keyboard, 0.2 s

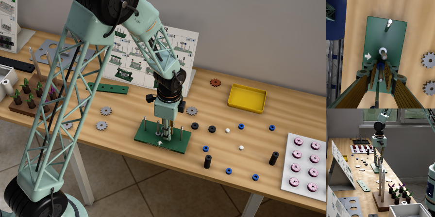R 32 1220 876, 0 100 0, 31 0 95, 21. Base. Camera 1265, 1 77 64, 100 -1 0

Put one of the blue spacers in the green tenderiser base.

> z13
